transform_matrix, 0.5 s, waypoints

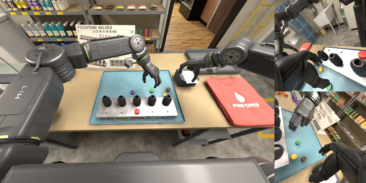R 486 -266 175, 0 0 -100, 83 55 0, 65, tips 12 0 104, 20 78 106, 6 78 105, -8 34 56, -18 33 50. L 468 -79 143, -2 0 -100, 50 86 -1, 49, tips 13 -9 105, 20 -70 106, 5 -70 106, -8 -34 55, -18 -33 49. Base. Head -1 53. Camera 128 -3 527, 60 -1 -80, -2 -100 0
right matrix: -0.555 0.832 -0.003 0.486 0.832 0.555 0.000 -0.266 0.002 -0.003 -1.000 0.175; gripper: 0.065; thumb: 0.012 0.000 0.104; index: 0.020 0.078 0.106; middle: 0.006 0.078 0.105; ring: -0.008 0.034 0.056; little: -0.018 0.033 0.050
left matrix: -0.863 0.504 -0.018 0.468 0.504 0.864 0.005 -0.079 0.018 -0.005 -1.000 0.143; gripper: 0.049; thumb: 0.013 -0.009 0.105; index: 0.020 -0.070 0.106; middle: 0.005 -0.070 0.106; ring: -0.008 -0.034 0.055; little: -0.018 -0.033 0.049
base: 0.000 0.000 0.000
head: -0.024 0.924

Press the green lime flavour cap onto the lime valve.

right matrix: -0.555 0.832 -0.003 0.486 0.832 0.555 0.001 -0.267 0.003 -0.002 -1.000 0.175; gripper: 0.066; index: 0.020 0.079 0.105; middle: 0.006 0.079 0.105
left matrix: -0.910 0.415 -0.006 0.515 0.415 0.910 -0.001 -0.109 0.005 -0.003 -1.000 0.097; middle: 0.005 -0.069 0.106; little: -0.018 -0.033 0.050
